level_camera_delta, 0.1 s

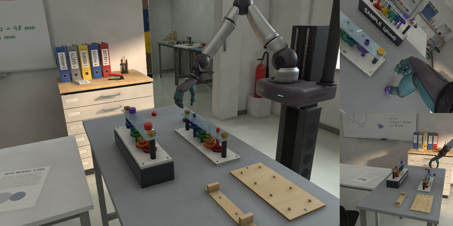R 70 423 1307, 0 100 0, -85 0 -53, 46, tips 15 16 124, 21 77 125, 4 77 125, -13 78 122, -27 79 109. Base. Camera 532, -1 34 94, 100 4 0

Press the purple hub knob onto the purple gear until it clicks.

R501537539500497500484t501509498i500496499m500499500r500498500l500500500 B500500500
